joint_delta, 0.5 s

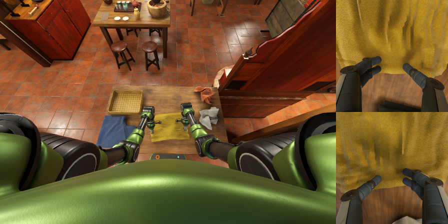R joints -12 8 61 4 -108 7, 406 -145 824, 2 0 -100, 100 9 2, 46, tips 0 -32 146, 12 31 147, -12 31 146. L joints -12 4 67 11 -107 17, 379 138 823, 2 0 -100, -100 -9 -2, 46, tips 0 32 145, 12 -31 146, -12 -31 146. Torso joints 830. Base. Head 0 66. Camera 93 0 1813, 41 0 -91, 0 -100 0

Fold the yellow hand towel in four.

R500509474500516498499t500500500i500500500m500500500 L501512470500511496499t500500500i500500500m500501500 B500500500 E501500
